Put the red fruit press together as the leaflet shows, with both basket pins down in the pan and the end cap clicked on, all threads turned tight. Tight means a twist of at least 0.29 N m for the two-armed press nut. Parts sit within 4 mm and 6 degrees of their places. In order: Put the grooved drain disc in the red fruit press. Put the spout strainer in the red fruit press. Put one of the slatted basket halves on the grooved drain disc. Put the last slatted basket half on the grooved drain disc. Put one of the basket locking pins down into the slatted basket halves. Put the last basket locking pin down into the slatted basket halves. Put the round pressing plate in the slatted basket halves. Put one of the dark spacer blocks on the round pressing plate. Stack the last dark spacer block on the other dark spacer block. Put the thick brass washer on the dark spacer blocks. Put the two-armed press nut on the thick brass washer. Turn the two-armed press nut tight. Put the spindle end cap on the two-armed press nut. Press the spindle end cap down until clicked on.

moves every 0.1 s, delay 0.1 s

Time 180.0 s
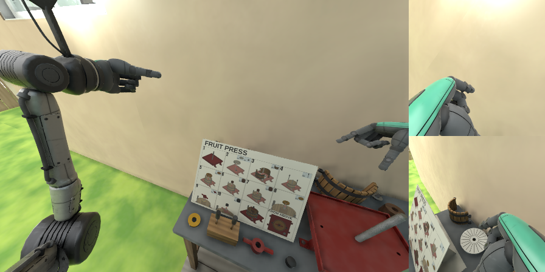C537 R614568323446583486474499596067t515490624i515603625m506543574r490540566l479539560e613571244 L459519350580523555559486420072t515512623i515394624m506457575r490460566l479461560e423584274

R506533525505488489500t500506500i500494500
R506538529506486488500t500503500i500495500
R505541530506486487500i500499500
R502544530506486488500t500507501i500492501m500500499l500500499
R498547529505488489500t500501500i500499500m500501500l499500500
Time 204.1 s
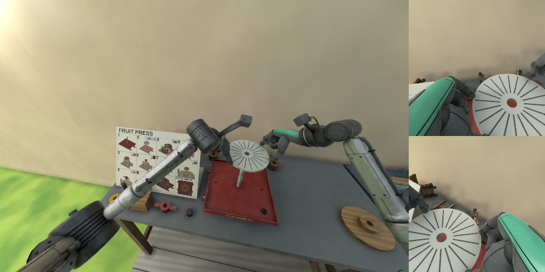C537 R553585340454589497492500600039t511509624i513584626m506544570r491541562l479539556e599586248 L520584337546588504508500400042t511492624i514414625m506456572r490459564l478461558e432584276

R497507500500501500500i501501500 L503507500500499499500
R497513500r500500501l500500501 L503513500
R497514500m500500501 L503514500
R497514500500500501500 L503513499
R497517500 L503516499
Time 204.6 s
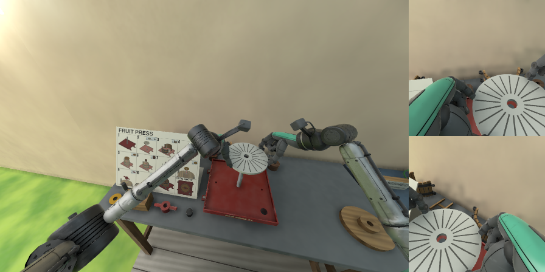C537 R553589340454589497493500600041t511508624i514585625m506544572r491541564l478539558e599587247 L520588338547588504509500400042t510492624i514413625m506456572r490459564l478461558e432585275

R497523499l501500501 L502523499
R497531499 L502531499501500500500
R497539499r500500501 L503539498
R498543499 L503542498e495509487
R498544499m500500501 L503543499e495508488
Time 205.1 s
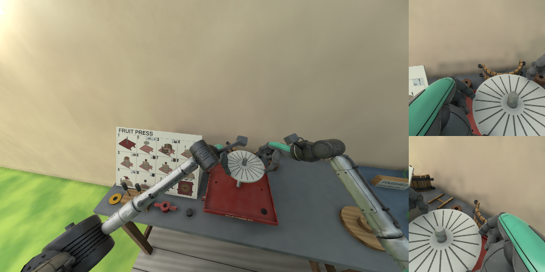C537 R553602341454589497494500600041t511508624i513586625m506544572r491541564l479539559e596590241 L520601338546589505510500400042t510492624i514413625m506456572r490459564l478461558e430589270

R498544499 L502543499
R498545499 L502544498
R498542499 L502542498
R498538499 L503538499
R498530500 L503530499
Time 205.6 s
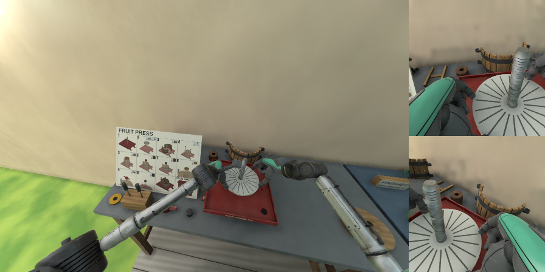C537 R553624341454589497494500600042t511508624i514586625m506544573r491541565l479539559e592594235 L520623338546588505510500400042t511492624i514413625m506456572r490459564l478461558e429594264

R498522500 L503521499
R498512500 L502510499
hold
R498500499
hold
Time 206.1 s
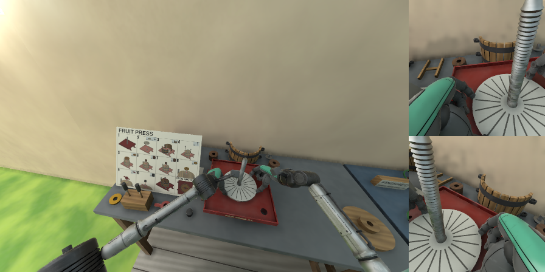C537 R553633341454589497494500600042t511507624i514586625m506544573r491541565l479539559e590596235 L520633338547588505510500400043t511492624i514413625m506456572r490459564l478461558e430596261

hold
R501500500i501501500 L500499499m500500501r500500501
R504500500t504498500i501502500 L497499498t504503501i501499501
R506499500t503496500i501504500m500500501r499500501l500500501 L494499498t504505501i501497501m500500501r500500502l500500501
R507499500t502495500i500504500 L493499499i500496500m500500501
R505499500i500503500
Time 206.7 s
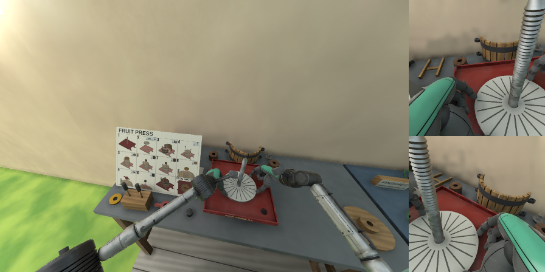C537 R554633341453588497494500600046t515505624i515589625m506544574r490541565l479539559e591595235 L519633337547588505510500400048t515496625i515411626m506456573r490459566l478461559e428596261

L498499500
hold
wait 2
R500489500t500507500i500494500 L500489500e497496506
R499477500t500512500i500488500 L501476500
R496464502500501500500t500513500i500488500e503498505 L504461501
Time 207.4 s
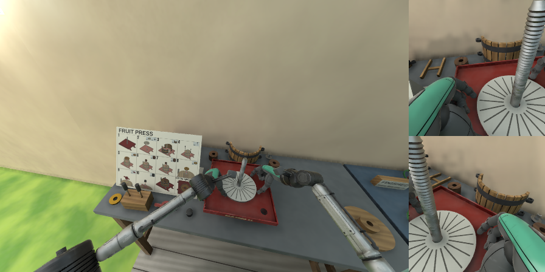C537 R555632341453588497494500600048t515504624i515590625m506544574r490541566l479539560e592595235 L518631337547588505510500400050t515497625i515408625m506456574r490459566l478461559e427595261

R496461505500504501500t500512500i500488500 L504453499
R507473515501510502500t500501500i500498500 L495448496500499499500
R520490525501515502500t501505500i501494500m500500498r500500499l500500499 L482448493500497499500
R528503530501518503500t500501500i500497500m500500501r500499500l500499500 L473450491500496498500e481492504
R530506531501519503500t500503500m500500501 L470450490500496498500e479490504
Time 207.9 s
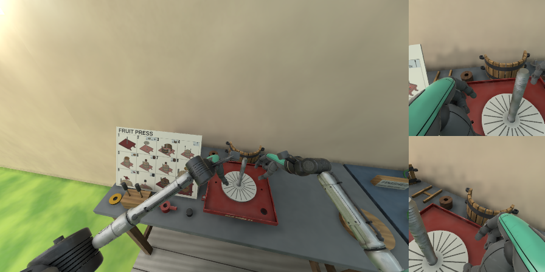C537 R558619347452588504506499600028t515517624i515576625m506544574r490541566l479539559e592594238 L516608336548588506512501401050t515497625i515408625m506456574r490459566l478461559e425592265

R530508531501520503500i500498500m500500501r500500501 L469451490500496498500
R530508531501520503500t500506499i501494499m500500499r500501499l501501499 L469450490500497499500
R530509531502519503500t499500500i500499500m499500500r500501500l500501500 L469451490500497499500
R530509531502519502500t500504500i500496500m500500499l500500499 L470451490500496498500
R530508531502520502500t500499501i499503501m500500501r500500501l500500501 L470451490499496498500
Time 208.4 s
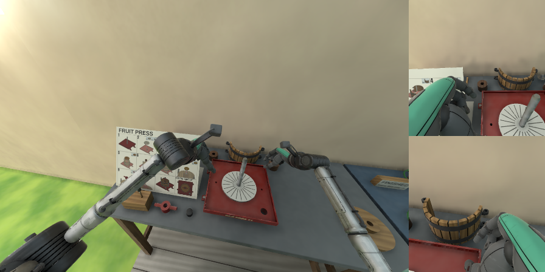C537 R573622363451584521538499592019t515522624i516570625m506544574r490541565l479539559e587596246 L501583331550586510518501402050t515497625i515408625m506456574r490459566l478461559e416587267

R530508531502520502500 L469451489499496498500
R529508531502520502500t500499500 L466452489500496498500e487484510
R530508531502520502500 L464455488500496498500e486484508
R529508531502520502500 L460459487500495498500e478480504
R529508531503520502500 L458461486501495498500e464471499
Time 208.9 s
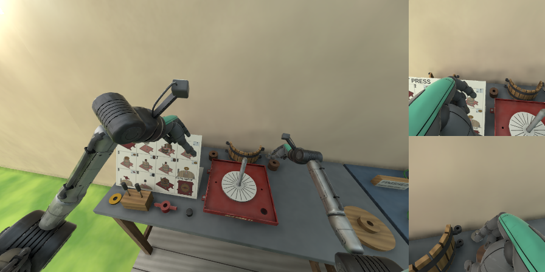C537 R588626379457581539567500575021t515521624i515572626m506543574r490541566l478539560e580595258 L484559326552584514525500403050t515497625i515408625m506456574r490459566l478461559e410580271

R524513529503518501500 L454466485501494498500e450464489
R519519525502515501500 L451470484501494498500e444462476
R509521517501509500500 L448475483501494497500e442462460
R502520509 L447480482501494497500e448469448
R499513503 L446486481501494497500e463485444
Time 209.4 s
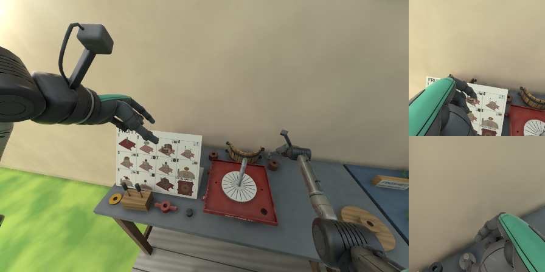C537 R599633393466579552584500555021t515522624i515573626m506544575r490541566l478539560e574589272 L461543318553582521535501406050t515497625i515408625m506456574r490459566l478461559e387564262

L449489483501494498500e479500451
R500500500 L467494489500496499500e491505471
L487498497
hold
hold
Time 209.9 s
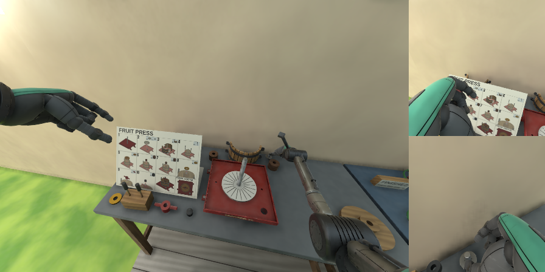C537 R599636394467579552584499554021t515522624i515573626m506543575r490541566l478539560e573589274 L442538312554580526542501409050t515497625i515408625m506456574r490459566l478461559e376561244

L500500500
hold
hold
hold
hold
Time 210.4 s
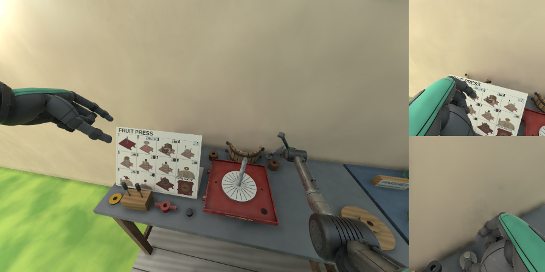C537 R599636394467579552584499554021t515522624i515573626m506543575r490541566l478539560e573589274 L442538312554580526542501409050t515497625i515408625m506456574r490459566l478461559e376561244

L500500501
hold
L500500500
hold
hold
R498508503t500505500i500493499
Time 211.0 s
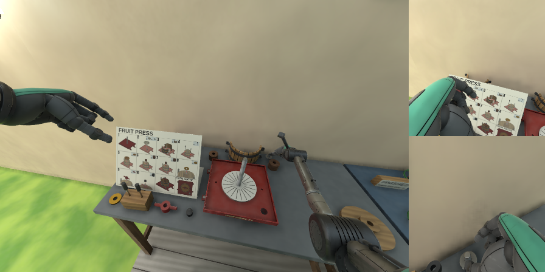C537 R599637394467579552584499554021t515522624i515573626m506543575r490541566l478539560e573589274 L442538312554580526542501409050t515497625i515408625m506456574r490459566l478461559e376561244

R496517505
R495521506499500501500t500505500i500493500
R496518505t500504500i500496500
R498510503t500504500i500495500
R499504500t500504500i501494500
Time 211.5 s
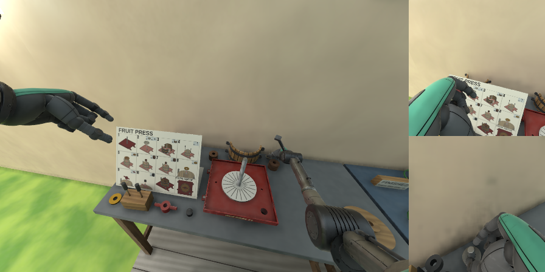C537 R597644396466579552584501554012t515527624i515565626m506543575r490541566l478539560e571585278 L442538312554580526542501409050t515497625i515408625m506456574r490459566l478461559e376561244

Rt500504500
Rt500504500i501495500
Rt499504500i500495500
Rt500502500
Rt500504499i500495498m500500499r500500499l501500499
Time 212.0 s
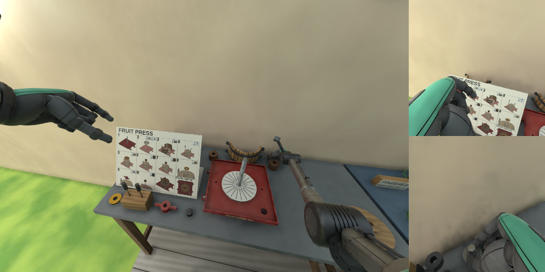C537 R597645397467579552584500554003t515532625i516558626m506544575r490541566l478539560e571585279 L442538312554580526542501409050t515497625i515408625m506456574r490459566l478461559e376561244

Rt501508497i501492496m500500497r500500497l501500497
Rt501511496i502490496
Rt501511497i502490497m500500497r500500497l501500497
Rt501511497m500500497r500500497l501500497
Ri501489496m500500497
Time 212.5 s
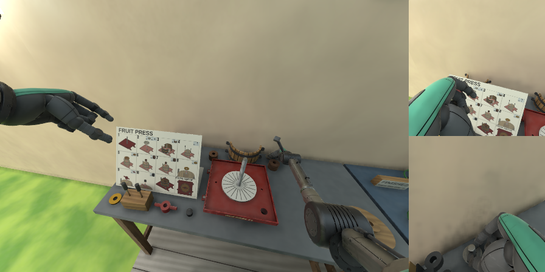C537 R597645396467579552584500554002t515533624i516557625m506544572r490541563l479539557e571585279 L442538312554580526542501409050t515497625i515408625m506456574r490459566l478461559e376561244

Ri501489496m500500497r500500497l500500498
R500494500t501511497m500500497l500500498
R500485500i502489496m500500497r500501497l500500498
R500473500500499500500m500500497r500501497l500501498
R500461498500497500500
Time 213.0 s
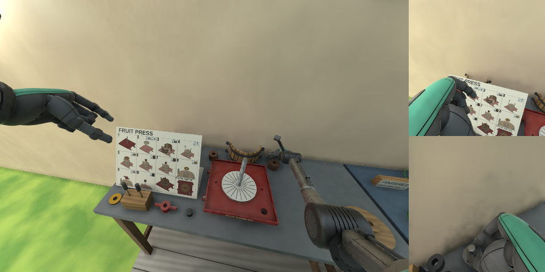C537 R597642397467579552584500554002t515533624i516557625m506544567r490541559l479539553e571586278 L442538312554580526542501409050t515497625i515408625m506456574r490459566l478461559e376561243

R499451495501492500500m500500497r500501498l500501499
R496447489500487500500
R490455477500484500500
R482471462500484500500m500501499r499501499l500501499
R477488451500485501500
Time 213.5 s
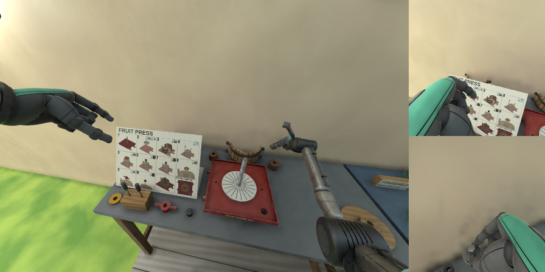C537 R595620392460579546575500566002t515533624i516557625m506544563r490542556l478541552e577590270 L442538312554580526542501409050t515497625i515408625m506456574r490459566l478461559e376561244

R475495447500487501500
R475499447500488501500e510514449
R475501446500489500500
R475501446500488500500
R475501446499488501500
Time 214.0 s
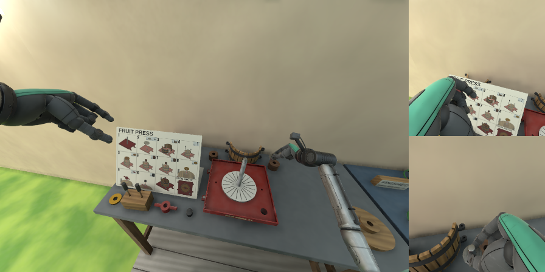C537 R583617366451579537560499580002t515533624i516557625m506545563r489543556l478542551e582599246 L442538312554580526542501409050t515497625i515408625m506456574r490459566l478461559e376562243

R475501447499489501500
R475501447500489501500
R475501446500489501500
R475501446499490501500
R474501447499490500500
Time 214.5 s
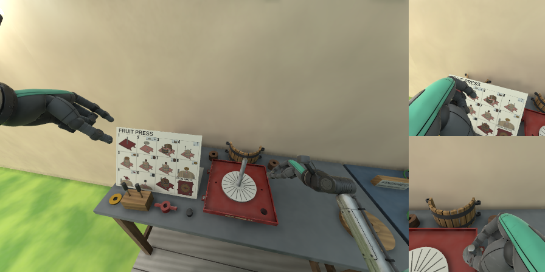C537 R570617338445579527543499590002t515533624i516557625m506545563r489543556l478542551e583599220 L442539312554580526542501409050t515497625i515408625m506456574r490459566l478461559e376562243

R475501447500490500500
R478506452500491501500
R483515462499494501500
R489522476499496501500 L500500500
R495524490
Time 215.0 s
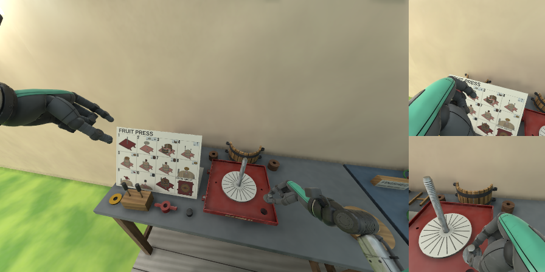C537 R558619314442579519530500595002t515533624i516557625m506545563r489543556l478542551e579593198 L442539312554580526542501409050t515497625i515408625m506456574r490459566l478461559e376562244

R499519498
R500510500
hold
Rt502512496
hold
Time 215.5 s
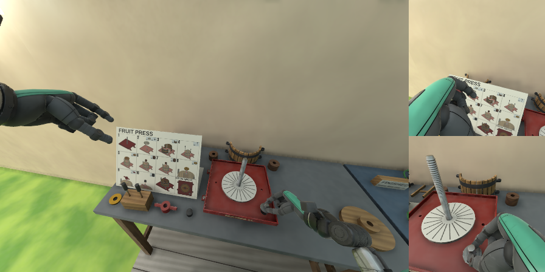C537 R557627311441579517528500596002t515533624i516557625m506545563r489543556l478542551e578592194 L442539312554580526542501409050t515497625i515408625m506456574r490459566l478461559e376562243

R501500500
R501502500
R501504500
R500505499
R500505499
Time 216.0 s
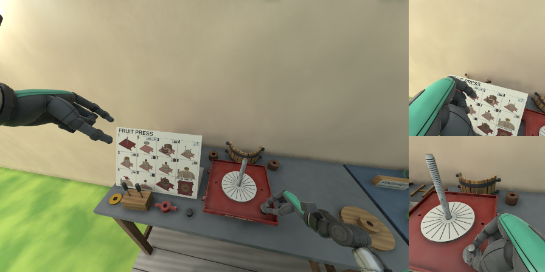C537 R557627311441579517528500596002t515533624i516557625m506545563r489543556l478542551e578592194 L442539312554580526542501409050t515497625i515408625m506456574r490459566l478461559e376562243

R500505500
R501505500
R500505500
R500505500
R500505500
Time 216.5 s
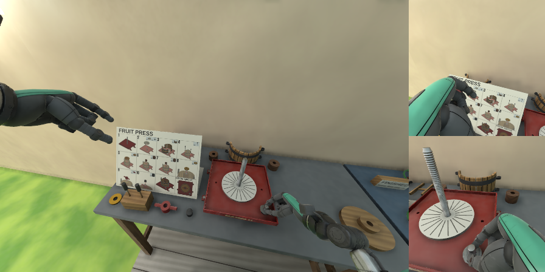C537 R557630311441579517528500596002t515533624i516557625m506545563r489543556l478542551e578592194 L442539312554580526542501409050t515497625i515408625m506456574r490459566l478461559e376562243

R500505500
R500506500
R500505500
hold
hold
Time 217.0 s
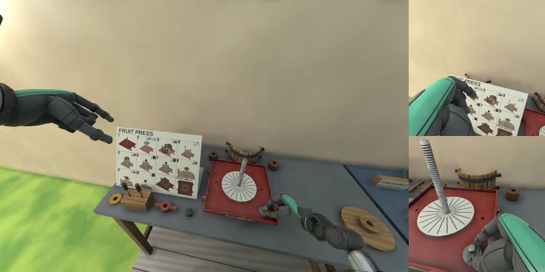C537 R557633311441579517528500596002t515533624i516557625m506545563r489543556l478542551e577592194 L442539312554580526542501409050t515497625i515408625m506456574r490459566l478461559e376562243

hold
Rt501506498i501495498
Rt501500500i500499500
Rt500499500i500501500
Rt500499500i500501500
Rt500498500i500502500
Rt500497500i500503500
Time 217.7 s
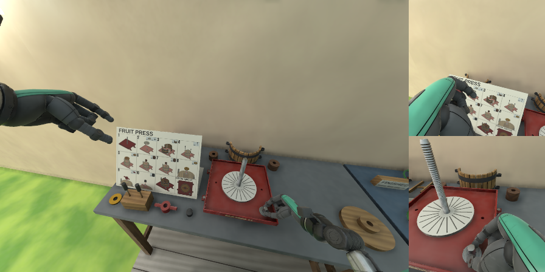C537 R557633311441579517528500596005t516531624i516559626m506545563r489543556l478542551e577592194 L442539312554580526542501409050t515497625i515408625m506456574r490459566l478461559e376562243

R500500500t500492500i499510500m500499504r500500503l500499503
Ri499511500r500499503
Ri499508500m500499508r500498507l501498506
R500500500m500500505r500499504
Rm500501504l500500503
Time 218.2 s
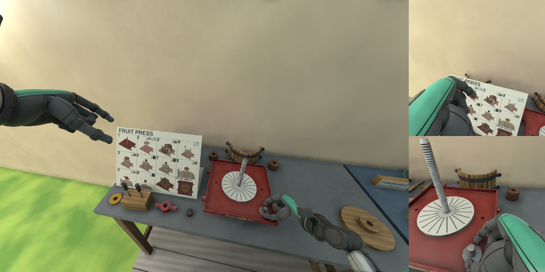C537 R557633311441579517528500596018t515524624i515570626m507544569r490541561l478540556e577592194 L442539312554580526542501409050t515497625i515408625m506456574r490459566l478461559e376562243

Rm500500502r500500502l500500502
Rm500500502
Rm500500502r500500502l501499502
Rm500500502r500500502l501500501
Rl501500501
hold
R501498500r500499501
R503490499
R505479498
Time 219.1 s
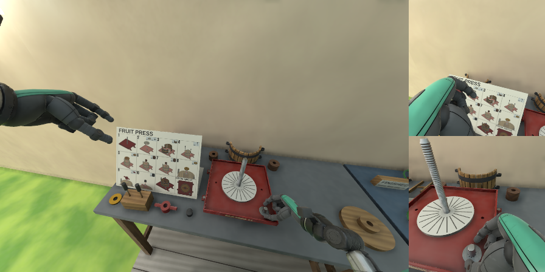C537 R557633311441579517528500596019t515523624i515571626m507544574r490541566l479539560e578592194 L442539312554580526542501409050t515497625i515408625m506456574r490459566l478461559e376562243

R509466498
R513458498501502500500
R520458504501507502500
R526464511502512505500
R531471517503515506500
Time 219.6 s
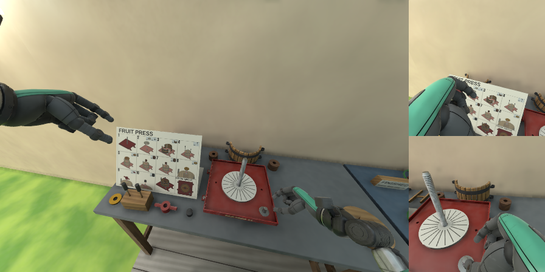C537 R563617310441578520532500595019t515523624i515571626m507544574r490540566l479539560e581590193 L442539312554580526542501409050t515497625i515408625m506456574r490459566l478461559e376562243

R532476519504517506500
R531479520504518506500
R530479520504518506500
R528480519504517506500
R526482517504516505500
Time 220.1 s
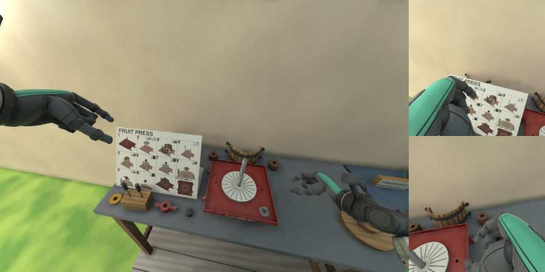C537 R579604321442570542558499582019t515523624i515571626m507544574r490540566l479539560e578595200 L442539312554580526542501409050t515497625i515408625m506456574r490459566l478461559e376562243

R520486513503513504500
R515490509502509502500
R508494504
R503498501501502500500
hold
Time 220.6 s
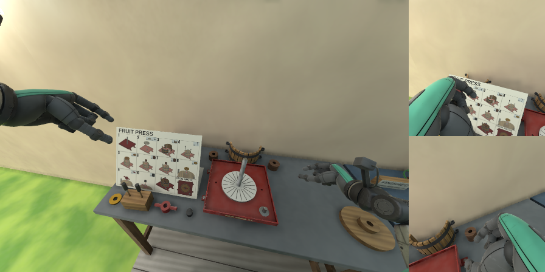C537 R588597327447564555572500569019t515523624i515571626m507544574r490540566l479539560e576599207 L442539312554580526542501409050t515497625i515408625m506456574r490459566l478461559e376562243

R499500500
hold
hold
hold
Lt500502500i501498501m500500505
Lt500506500i504493501m499495523
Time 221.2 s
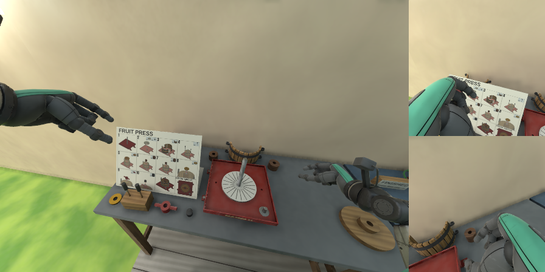C537 R588597327448564556573500569019t515523624i515571626m507544574r490540566l479539560e575599207 L442539312554580526542501409050t515497625i515408625m506456574r490459566l478461559e376562243

Lt500511499i506489500m498472544
Lt500512498i507490498m498446542
Li505494498m499449524
Lm503465506
Lm502485500
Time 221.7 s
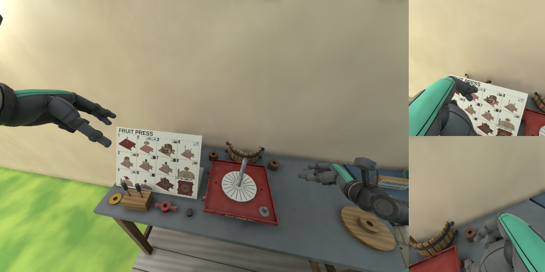C537 R588597327448564556573500569019t515523624i515571626m507544574r490540566l479539560e575599207 L442539312554580526542501409095t515511623i523398626m504404625r490459566l478461559e376562243

Lt500501500
hold
hold
R500497500 L500498500
R500491500e496495503 L500491499e498489497
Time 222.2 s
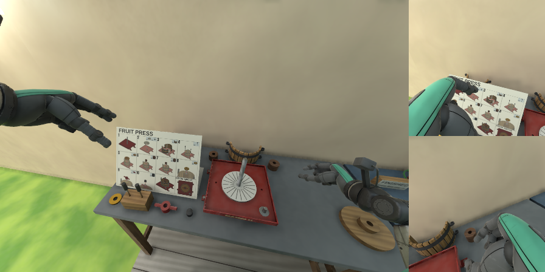C537 R588597327448564556573500569019t515523624i515571626m507544574r490540566l479539560e575599207 L442539312554580526542501409096t515512623i523398626m506394625r490459566l478461559e376562243

R500482500e493488505 L500482499e497478494
R500475500e492481505 L500474500e497469493
R500476499e493479504 L500475500e498470494
R500480500e493480503 L500480500e499474493
R500488500e493486502 L500488501e499482493
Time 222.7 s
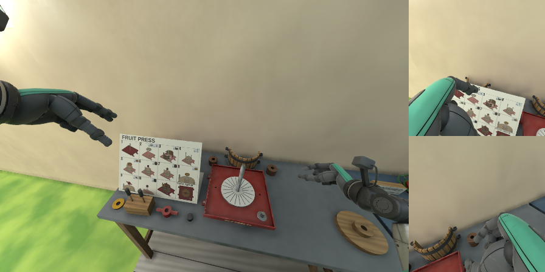C536 R588596329448564556573499569019t515523624i515571626m507544574r490540566l479539560e573603211 L442538314554580526542501409096t515512623i523398626m506394625r490459566l478461559e375560244

Re495494502 Le499492495
R500501500
hold
hold
hold
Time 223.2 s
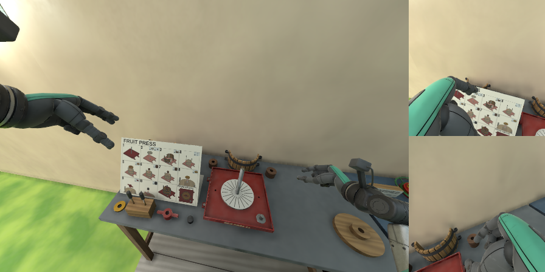C536 R588598329448564556573500569019t515523624i515571626m507544574r490540566l479539560e570602211 L442540315554580526542501409096t515512623i523398626m506394625r490459566l478461559e374559242

hold
B500502495
B501507484
B502513471
B503519458
B504524448
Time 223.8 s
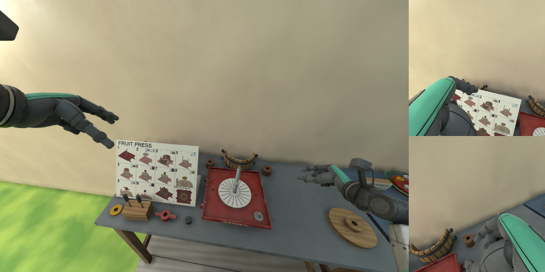C536 R588598329447564556573500569019t515523624i515571626m507544574r490540566l479539560e571602213 L441539315554580526542501409096t515512623i523398626m506394625r490459566l478461559e374559241

B506529438
B507532430
B507534423
B507536419
B508537417
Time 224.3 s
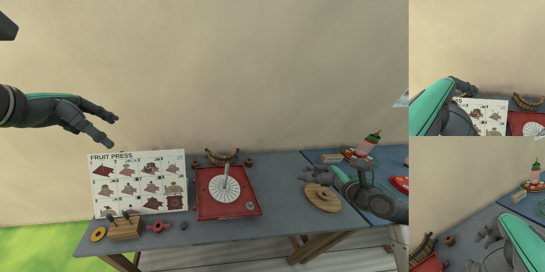C536 R588598329448564556573500569019t515523624i515571626m507544574r490540566l479539560e573602214 L442539315554580526542501409096t515512623i523398626m506394625r490459566l478461559e376559239

B508537417
B508536419
B507534424
B507531430
B505527439
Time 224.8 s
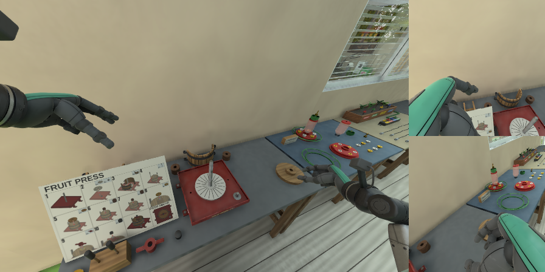C536 R588598329448564556573499569019t515523624i515571626m507544574r490540566l479539560e573602213 L442540315554580526542501409096t515512623i523398626m506394625r490459566l478461559e376559239

B504523448
B503518460
B502512472
B501506486
hold
